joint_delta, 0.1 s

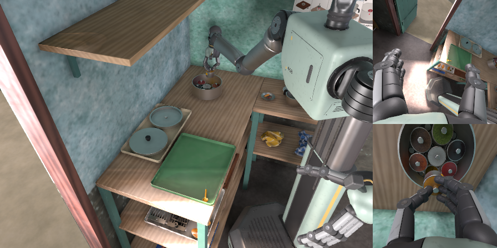R joints 12 33 69 67 23 -99 -79, 233 -801 147, 9 -3 -100, 95 -29 9, 9, tips 0 -12 145, 23 8 145, 0 14 147, -23 9 145. L joints 95 132 -65 133 -61 37 -169, 332 447 526, 66 -40 -64, -30 -92 27, 126, tips 0 76 145, 23 -74 147, 0 -74 147, -23 -74 147. Torso joints 912. Base. Camera 609 730 1026, -10 -75 -65, -99 16 -4

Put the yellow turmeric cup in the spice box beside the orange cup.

R500499499502500499500491t500505498i500500500m500492497r500500500 B500500500
